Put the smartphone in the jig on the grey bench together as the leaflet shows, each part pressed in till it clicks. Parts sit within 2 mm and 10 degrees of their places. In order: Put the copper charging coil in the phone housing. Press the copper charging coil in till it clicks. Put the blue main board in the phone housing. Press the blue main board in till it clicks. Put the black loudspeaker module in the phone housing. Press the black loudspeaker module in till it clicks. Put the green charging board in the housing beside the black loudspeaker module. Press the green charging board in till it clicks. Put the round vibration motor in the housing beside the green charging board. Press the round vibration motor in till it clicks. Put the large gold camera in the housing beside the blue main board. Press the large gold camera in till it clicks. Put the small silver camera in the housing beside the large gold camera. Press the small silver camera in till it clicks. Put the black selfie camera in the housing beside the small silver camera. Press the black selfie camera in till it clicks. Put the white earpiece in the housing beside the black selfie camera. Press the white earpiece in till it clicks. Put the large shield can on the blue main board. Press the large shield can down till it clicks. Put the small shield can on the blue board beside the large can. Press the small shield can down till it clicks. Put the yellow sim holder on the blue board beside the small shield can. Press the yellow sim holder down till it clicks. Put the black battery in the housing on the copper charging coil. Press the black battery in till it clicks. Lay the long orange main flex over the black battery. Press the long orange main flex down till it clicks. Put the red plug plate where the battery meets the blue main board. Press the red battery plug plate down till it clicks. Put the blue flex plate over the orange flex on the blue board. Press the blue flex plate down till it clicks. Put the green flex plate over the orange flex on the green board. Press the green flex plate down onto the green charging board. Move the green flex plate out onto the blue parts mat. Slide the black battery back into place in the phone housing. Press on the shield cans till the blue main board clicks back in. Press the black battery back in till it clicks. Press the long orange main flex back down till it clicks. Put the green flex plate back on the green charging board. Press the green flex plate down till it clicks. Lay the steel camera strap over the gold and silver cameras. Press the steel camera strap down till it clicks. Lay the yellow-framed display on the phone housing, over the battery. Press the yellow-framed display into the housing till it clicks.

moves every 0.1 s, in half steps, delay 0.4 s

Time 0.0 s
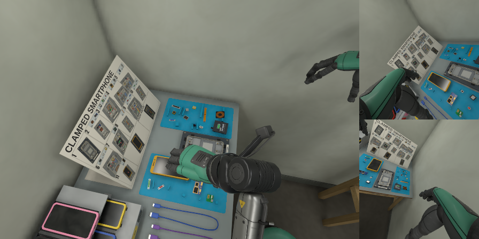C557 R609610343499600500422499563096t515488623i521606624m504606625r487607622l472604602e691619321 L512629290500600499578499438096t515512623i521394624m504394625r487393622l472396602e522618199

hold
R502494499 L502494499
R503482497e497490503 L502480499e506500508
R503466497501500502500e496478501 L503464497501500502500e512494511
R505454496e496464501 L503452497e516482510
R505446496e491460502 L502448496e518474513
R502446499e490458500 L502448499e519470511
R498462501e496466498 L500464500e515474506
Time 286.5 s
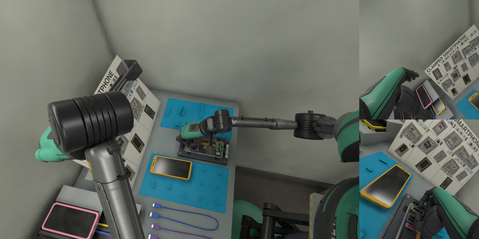C557 R509689338499600498404499527004t518533606i519560608m507543573r490541564l479539558e618656339 L457595288501600499593499464096t515512623i521394624m504394625r487393622l472396602e505595215

R502492509
hold
hold
hold
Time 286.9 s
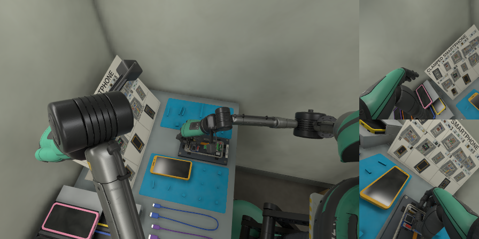C557 R510686339498600498404499527004t518533606i519561608m507543574r490540566l479539560e618656340 L457595288501600499593499464096t515512623i521394624m504394625r487393622l472396602e505595215

R488508495503500513500t500501500i500498499
R476516491506500522500t500503499i500496498m500500498r500500498l500501498
R482518492505500514500t500501500i500499499m499500500r499500500l501500500
R493518495502500506500i500501501l500500501
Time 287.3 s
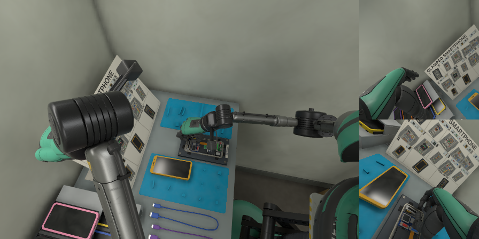C557 R510685340499600498404499527004t518533606i519561608m507543574r490540566l479539560e618655341 L457595288501600499593499464096t515512623i521394624m504394625r487393622l472396602e505595215

R499518499r500500501l500500501
R501520499
R501526501t500499502
R501530501
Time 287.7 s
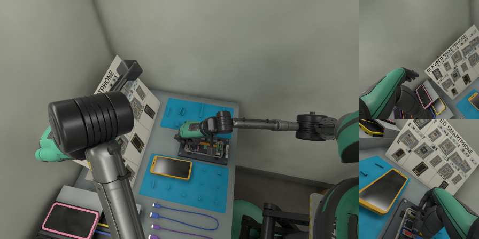C557 R506688339489599501404489527001t518535606i519558607m506543573r490540565l479539559e619657338 L457595288501600499593499464096t515512623i521394624m504394625r487393622l472396602e505595215

R499530501
R499524501t500497505
R497504503t500496507
R498480504
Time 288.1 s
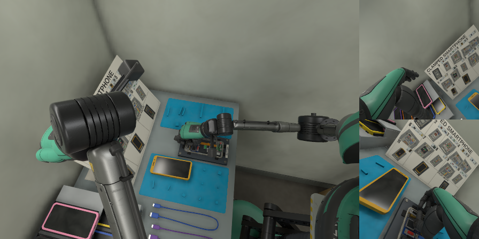C557 R507689338487599502405487527000t517537602i519560608m506543574r490540566l478539560e620657338 L458594288500600499593499464096t515512623i521394624m504394625r487393622l472396602e505595215

R499454508t501494507e494488521
R502438509
R504454507t500500499
Rt500502498
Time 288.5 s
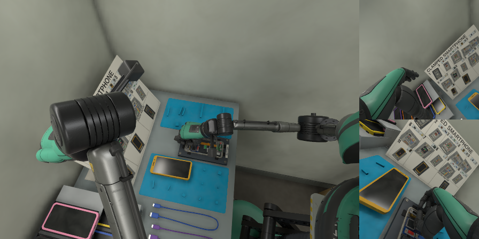C557 R506689338488599501404488527000t517536604i519560608m506543574r490540566l478539560e620657338 L458595288501600499593499464096t515512623i521394624m504394625r487393622l472396602e505595215

hold
R500500500t500501499
Rt500502499i500498499
R501500499500494500500t500501499
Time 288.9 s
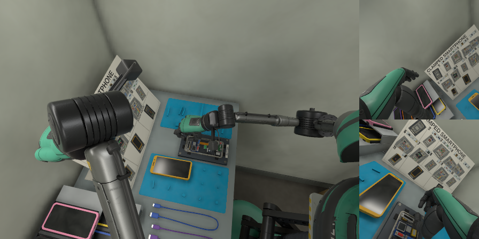C557 R507680340488599501404488527004t518532608i519560608m506543574r490540566l478539560e619655341 L457595288501600499593499464096t515512623i521394624m504394625r487393622l472396602e505595215

R501500499500484500500t500503498i500496498m501500497r500500497l500500498
R501502499499474499500t500501500i499500500m501500500r500499500l501500500
R501502499499468499500t500501499i500498499r500500499l501500500
R501502499500464497500t500500501i500500501r500500502
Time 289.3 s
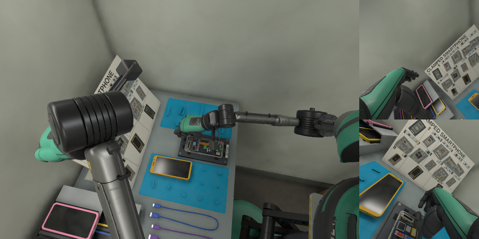C557 R507680340488599501404488527002t518535606i519559608m506543574r490540566l478539560e619655342 L457595288501600499593499464096t515512623i521394624m504394625r487393622l472396602e505595215

R501502499500462497500t500499500i500499500r500500501
R501502499500462497500t500502499i500497499m499501498r500500498l500500498
R502502496500462497500t499500500i500499500m499501500r499500500l500500501
R502502496499462499500t500501501i500501501r500500501l500500501
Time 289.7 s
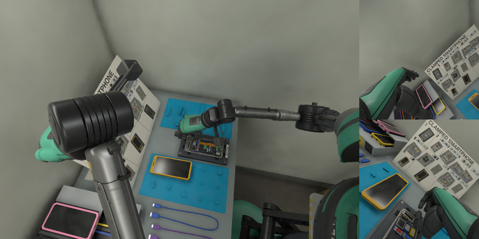C557 R507680340489599499401489507000t518536605i519557607m507543574r490540565l479539559e620652345 L457595288501600499593499464096t515512623i521394624m504394625r487393622l472396602e505595215

R501502499499462499500t500500501m500500502
R501502499500464497500
R503502497500464497500
R503502497500462497500
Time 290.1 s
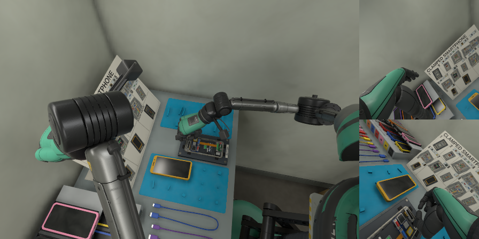C557 R507681339492600497403491479000t517537605i519556607m506544573r490540565l479539559e618647350 L457595288501600499593499464096t515512623i521394624m504394625r487393622l472396602e505595215

R502502496500462497500
R502502496501462499500
R503502497501462499500
R501502499503462497500
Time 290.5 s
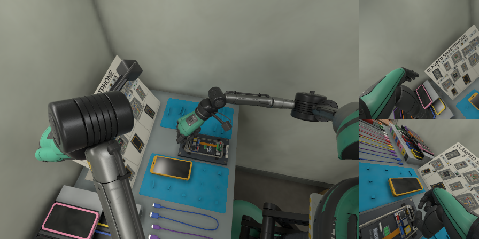C557 R508681339494600496412493454000t518537606i519557608m506544574r490540566l479539560e615645353 L457595288501600499593499464096t515512623i521394624m504394625r487393622l472396602e505595215

R500502497503464497500
R502502496501464499500
R503502497501462499500
R503502497501462499500
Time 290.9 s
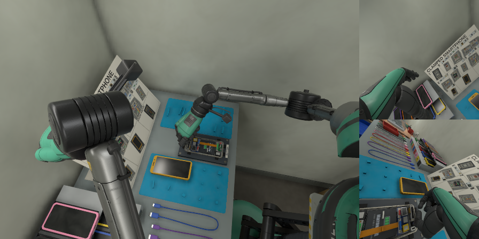C557 R509682338497600496428495431000t518537606i519557608m506544574r490540566l479539560e609644353 L457595288501600499593499464096t515512623i521394624m504394625r487393622l472396602e505595215

R503502497501464499500
R503502497503468497500
R503502497503472497500
R501500499501480499500
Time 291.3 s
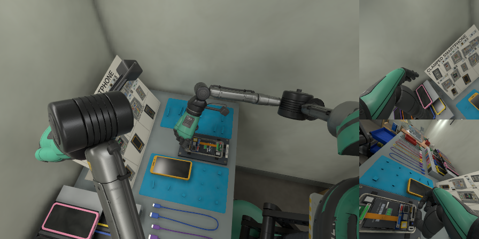C557 R509682337499600497450497414000t518537606i519557608m506544574r490540566l479539560e602643353 L457595288501600499593499464096t515512623i521394624m504394625r487393622l472396602e505595215

R501500499500490500500
R501500499500496500500
hold
hold
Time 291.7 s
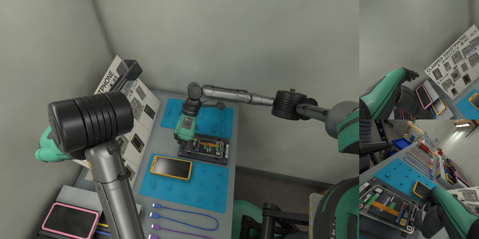C557 R509683337500600499470499404000t518537606i519557608m506544574r490540566l479539560e596641352 L457595288501600499593499464096t515512623i521394624m504394625r487393622l472396602e505595215

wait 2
R497514500
R496528501
R497528500
R500520500
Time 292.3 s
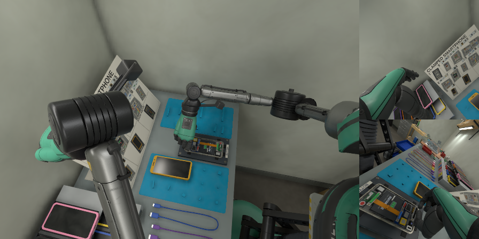C557 R510683337500600499473499404000t518537606i519557608m506544574r490540566l479539560e595641352 L457595288501600499593499464096t515512623i521394624m504394625r487393622l472396602e505595215

hold
R500502500501498501500
R501502501501492501500
R503502500500488500500
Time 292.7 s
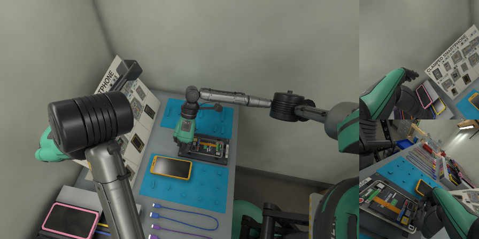C557 R509688337500600499473499404000t518537606i519557608m506544574r490540566l479539560e594642351 L457595288501600499593499464096t515512623i521394624m504394625r487393622l472396602e505595215

hold
R501504499500496500500
R500510500i499500500
R501516501
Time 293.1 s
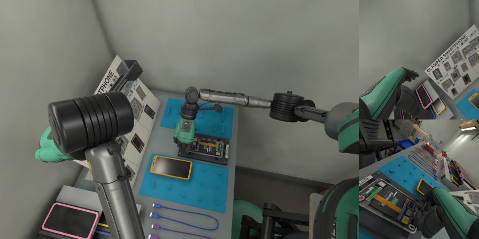C557 R509688337500600499477499403000t518537606i519557608m506544574r490540566l479539560e594642351 L457595288501600499593499464096t515512623i521394624m504394625r487393622l472396602e505595215

R501520501
R501526501i499501501
R501530501t500502500i500499501m500500498r500500498l500500499
R501532501t501503500i500498501m500500497r500500497l500500497
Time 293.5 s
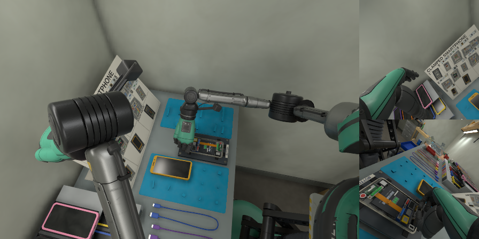C557 R509689336499600499480499402000t517537606i519557607m506544574r490540566l479539560e593642350 L458595288501600499593499464096t515512623i521394624m504394625r487393622l472396602e505595215

Ri500498501m500500497
R501528501m500500497r500500497l501500497
R500508503m500500497r500500497
R501486504m500500497r500500497l501501498
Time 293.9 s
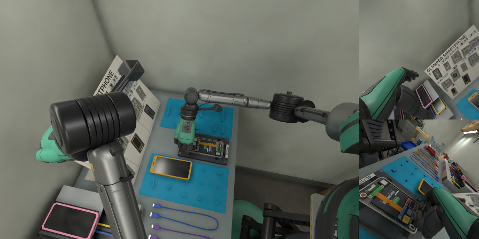C557 R509689336499600499480499402000t517537604i519557605m506544573r490540565l479539559e593642350 L458594288500600500593499464096t515512623i521394624m504394625r487393622l472396602e505595215

R498468504500502497500m500500497r500500497l500500498
R496456501500504500500t499496502i499504502m500501503r500500502l500500502
R499468499r500500504
hold
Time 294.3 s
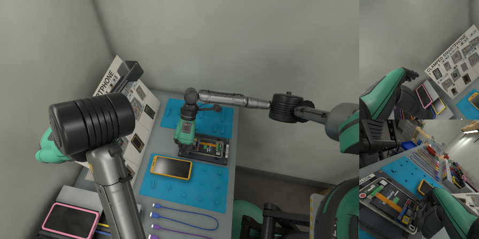C557 R509689336500600499480499402000t518539604i519555606m506544569r490540562l479539556e593642350 L458595288501600499593499464096t515512623i521394624m504394625r487393622l472396602e505595215

Rm500500502l500500502
Rt500499500r500500502l500500502
Rm500500501
Rm500500501
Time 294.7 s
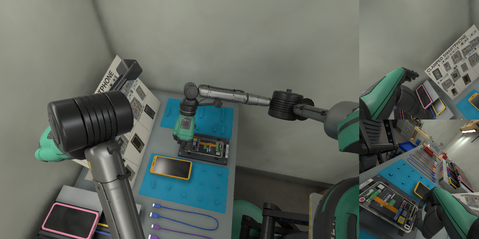C557 R509683337500600499478499402000t517536606i518559608m506545571r491540563l479539557e593641351 L457595288501600499593499464096t515512623i521394624m504394625r487393622l472396602e505595215

hold
Rm500499501
R497498497t501497500i500503500m500499501
R489492488t500492501i499508500
R479486476499500499500t500490500i499510499
R464488457i499507500
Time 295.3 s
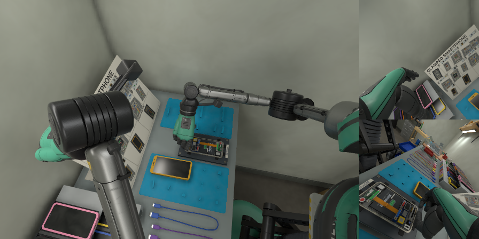C557 R509683337500600499478499402002t517535606i518559608m506544573r491540566l479540559e593641351 L457595288501600499593499464096t515512623i521394624m504394625r487393622l472396602e505595215

R454492445499500496500
R450496437
R450498437500498497500
R454500445499498499500
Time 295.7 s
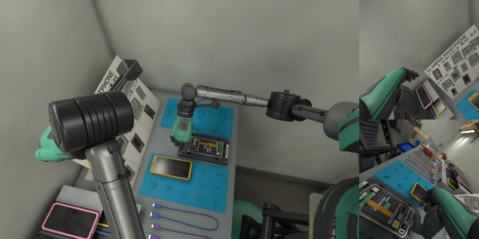C557 R505681333501600498478499402014t517527606i517568608m506543574r491540566l479540559e590641350 L457595288501600499593499464096t515512623i521394624m504394625r487393622l472396602e505595215

R460498452499500499500
R474498467
R487500482
R495500494
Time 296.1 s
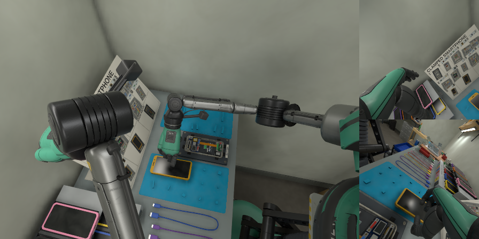C557 R495680320503600498479499402017t517525606i517569608m506543574r491540566l479540559e579640344 L457595288501600499593499464096t515512623i521394624m504394625r487393622l472396602e505595215

hold
hold
hold
R500500500499500499500t500499501i500501502m500500501
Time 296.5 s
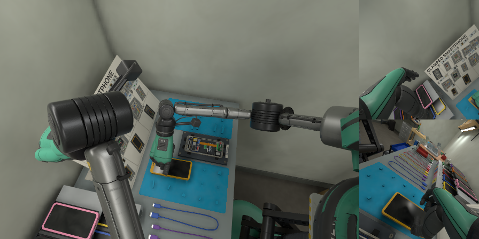C557 R490680314504600498479499402017t517525606i517569608m506543574r491540566l479540559e573639339 L457595288501600499593499464096t515512623i521394624m504394625r487393622l472396602e505595215

Rt500494509i500509511m499501512
R500498500500500500500t500482517i501522517m498512533
Rt500471516i503530513m499542547
Rt499471507i506525504m501555537
Rt498482500i506513499
